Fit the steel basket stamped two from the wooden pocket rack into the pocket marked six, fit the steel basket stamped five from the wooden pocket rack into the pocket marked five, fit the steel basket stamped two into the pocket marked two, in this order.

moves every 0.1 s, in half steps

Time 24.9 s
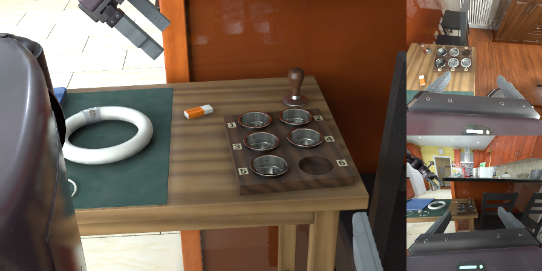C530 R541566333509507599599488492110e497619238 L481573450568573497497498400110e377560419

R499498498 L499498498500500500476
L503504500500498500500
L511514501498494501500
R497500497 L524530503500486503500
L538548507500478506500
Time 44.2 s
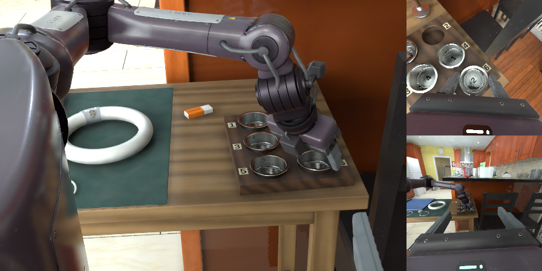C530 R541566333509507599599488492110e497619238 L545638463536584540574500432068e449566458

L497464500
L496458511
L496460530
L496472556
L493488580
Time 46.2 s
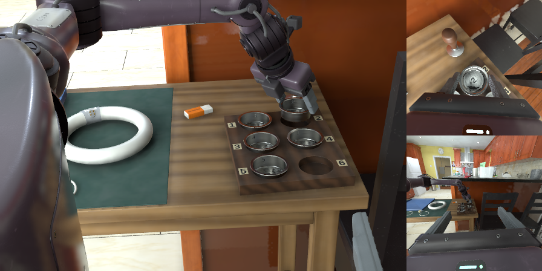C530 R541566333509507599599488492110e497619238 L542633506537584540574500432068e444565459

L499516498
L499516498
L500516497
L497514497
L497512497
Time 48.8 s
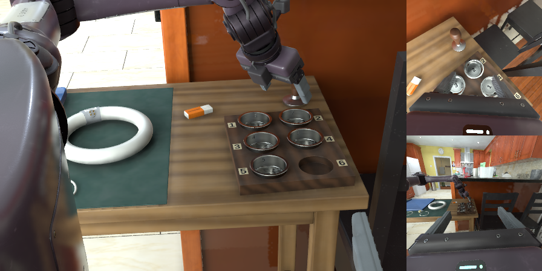C530 R540566333509507599599488492110e497619238 L534621497537584540574500432085e434561458

L470472468
L482482479
hold
L496496495
hold
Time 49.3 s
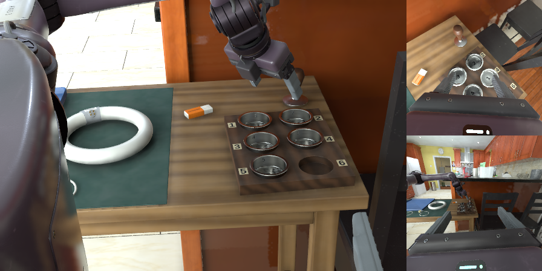C530 R541566333509507599599488492110e497619238 L529617492537584540574500432085e430559458

hold
hold
hold
hold
hold
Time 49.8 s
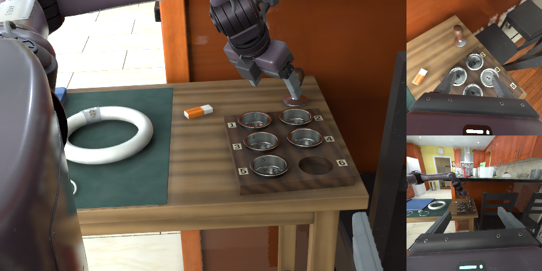C530 R541566333509507599599488492110e497619238 L529616492537584540574500432085e430559458

hold
hold
hold
hold
hold
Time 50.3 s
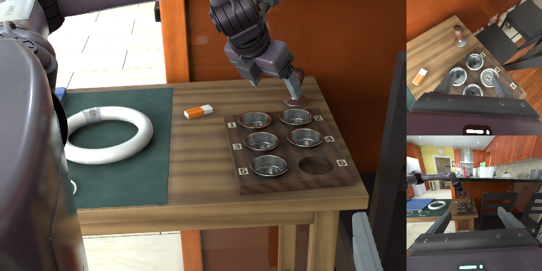C530 R541566333509507599599488492110e497619238 L529616492537584540574500432085e430559458

done
